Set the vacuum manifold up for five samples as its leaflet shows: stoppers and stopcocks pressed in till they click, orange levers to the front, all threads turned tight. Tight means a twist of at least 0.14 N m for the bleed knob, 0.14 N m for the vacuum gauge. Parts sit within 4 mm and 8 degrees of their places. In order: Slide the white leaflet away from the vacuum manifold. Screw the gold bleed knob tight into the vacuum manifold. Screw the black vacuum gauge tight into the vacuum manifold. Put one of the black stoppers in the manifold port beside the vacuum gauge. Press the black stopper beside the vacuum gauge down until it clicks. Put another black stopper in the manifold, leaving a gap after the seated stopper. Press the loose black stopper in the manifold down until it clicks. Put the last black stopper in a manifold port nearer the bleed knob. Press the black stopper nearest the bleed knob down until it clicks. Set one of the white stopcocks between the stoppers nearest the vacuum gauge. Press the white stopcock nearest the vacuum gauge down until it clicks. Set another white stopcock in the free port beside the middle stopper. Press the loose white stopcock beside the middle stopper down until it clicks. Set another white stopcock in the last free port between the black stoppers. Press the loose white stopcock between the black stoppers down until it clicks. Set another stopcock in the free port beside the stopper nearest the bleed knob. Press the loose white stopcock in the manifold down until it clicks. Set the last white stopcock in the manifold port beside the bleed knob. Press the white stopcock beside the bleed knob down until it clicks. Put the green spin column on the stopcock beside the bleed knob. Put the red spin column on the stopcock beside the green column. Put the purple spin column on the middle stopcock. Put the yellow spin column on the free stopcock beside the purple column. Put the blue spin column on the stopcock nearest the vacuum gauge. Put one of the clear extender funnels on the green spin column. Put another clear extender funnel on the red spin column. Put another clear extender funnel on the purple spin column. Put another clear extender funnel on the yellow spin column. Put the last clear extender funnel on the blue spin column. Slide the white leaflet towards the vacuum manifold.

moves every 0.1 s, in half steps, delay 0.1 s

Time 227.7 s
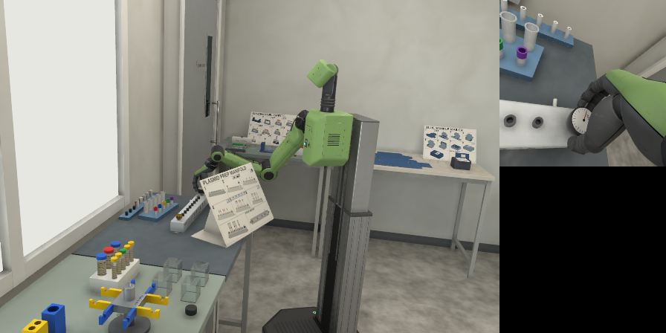C515 R442681809511599495416512552048t515515624i524578625m506579626r490540566e527651814

R498500494512466493500
R500500494513466495500
R500500496513466495500
R500500496514466497500
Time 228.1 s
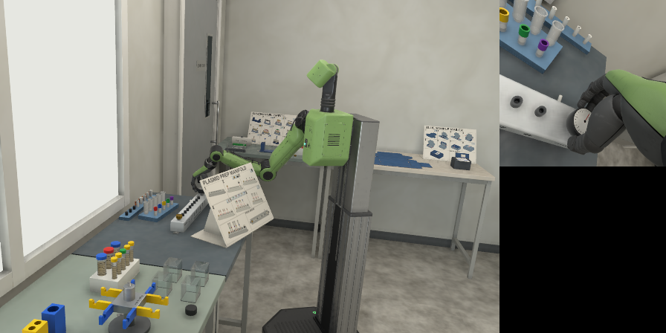C515 R442681809515598509406512531048t515515624i524578625m506579626r490540566e527652813

R500498496514466497500
R500500496514468497500
R500500496515468499500
R502502495515468499500
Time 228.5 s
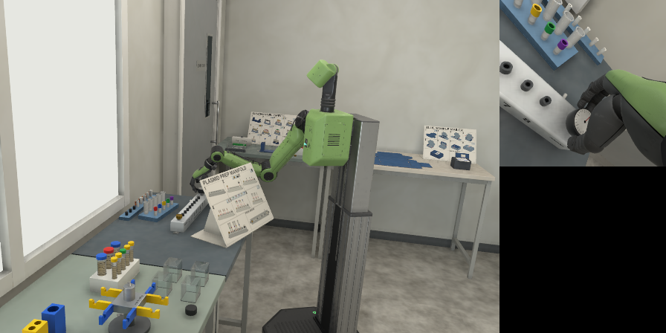C515 R442680809514596523401512509048t515515624i524578625m506579626r490540566e528652813

R503500497508480499500
hold
R500500500500500500500
hold
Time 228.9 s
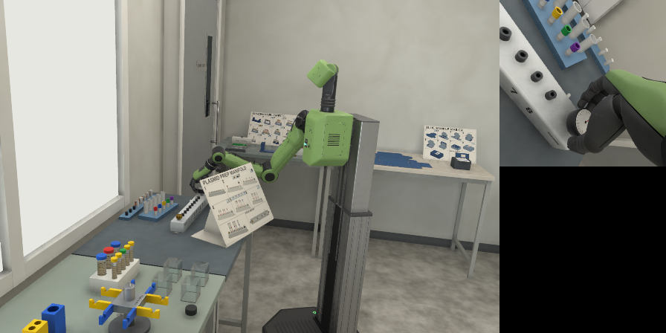C515 R442680809511595530401512497048t515515624i524578625m506579626r490540566e529653812

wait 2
Rt500505500i500495500m500495500
hold
Rt500505500i500495500m500495500
Rt500501500i500499500m500499500
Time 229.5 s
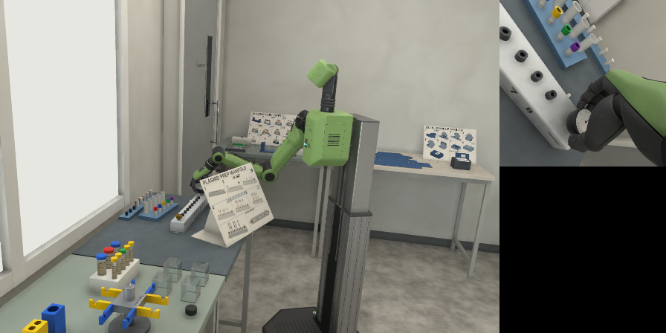C515 R442680809511595530401512498040t516519625i524574626m506575626r490540566e529653812

R500500500t500509498i499496499m500496498r500500499
Rt501517496i499492498m500492497r500500497
Rt501522495i499489498m500489497
R499500498498502501500i499489498r500500497
R498500501494512500500t501522495i499488498m500489497r500500497
R499498503487526501500
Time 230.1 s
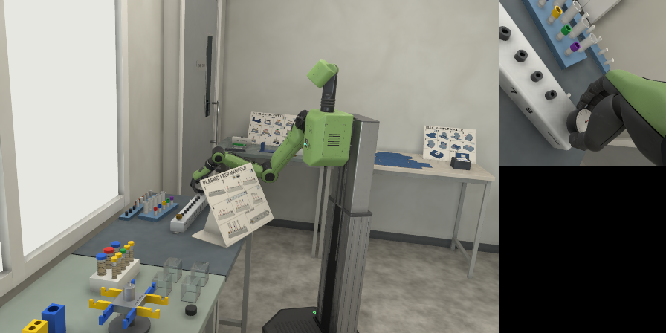C515 R442681809511595529401512499037t515521624i524572625m506573625r490540562e528653812

R499498503485532501500i499489498r500500497
R500500504485534501500t502520495i499490498m500490497r500501497
R500500504486534503500t502518496i499492498m500491498
R500500504486534503500t502516496m500492498r500501497
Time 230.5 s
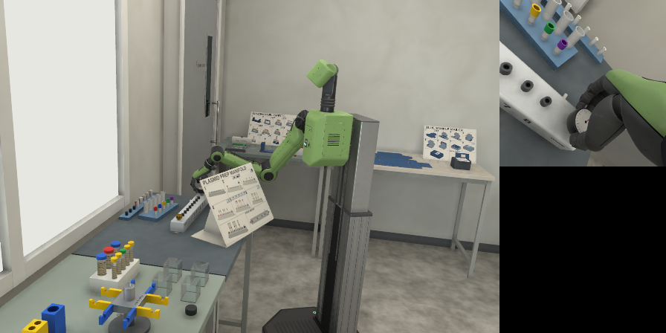C515 R442681809515598515403512521037t515521624i524572625m507573625r490541559e527652813

R501500504486534503500t502515497i499493499m499493499r500501498
R501500504485534506500
R503500501486534508500r500501499
R503500501486532508500r500501499
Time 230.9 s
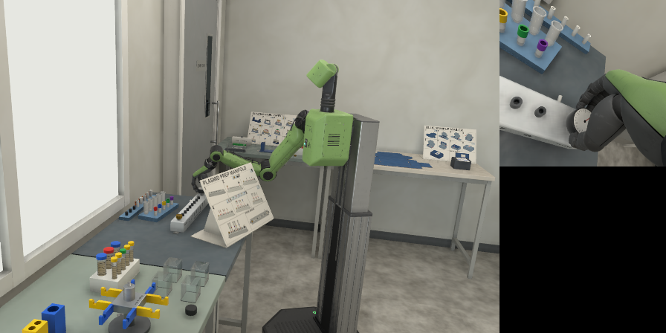C515 R442680809513599501411512543037t516520624i524572626m506573625r490542556e527651814

R503500503486532508500t501514497
R503500501486532508500t501512498i499494499m500494499
R503500501486532509500
R504500500486530509500t501511498
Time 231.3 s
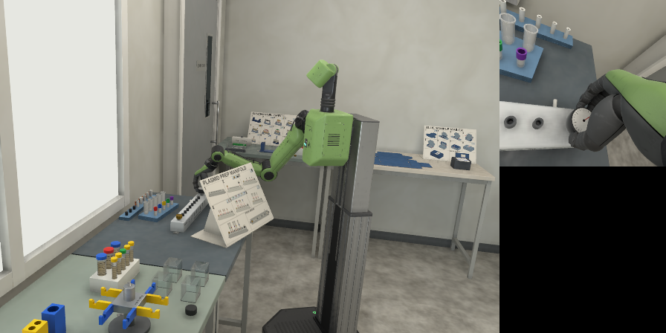C515 R442680809506599488423512562037t516520624i524572626m506573625r490543556e528652816

R504502499492518507500
R502502499t500511498
Rm500495499
R501500497499500498500
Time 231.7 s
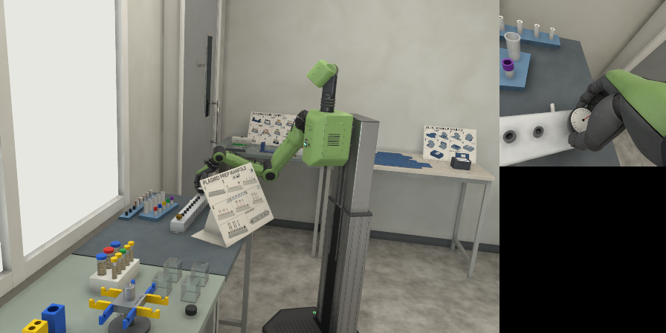C515 R442680810500599483429512570037t516520624i524573626m506573625r490543556e530652816

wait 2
Rt500509499i499495499
Rt500503500i500498500m500498500
Rt500499500i500501500m500501500
Rt500498500i500502500m500502500
Rt500497500i500503500m500503500
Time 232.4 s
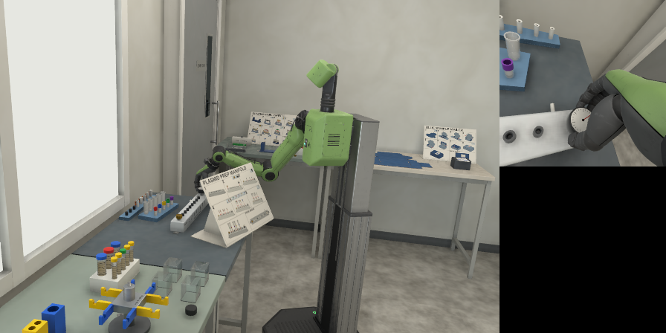C515 R442680809500599483430512570041t516519625i524574626m506575625r490543556e529652816

Rt500496500i500504500m500504500
Rt499496500i499505500m500504500r500498504
Ri499503500m500502500r500499505
Rt499499500r500499505
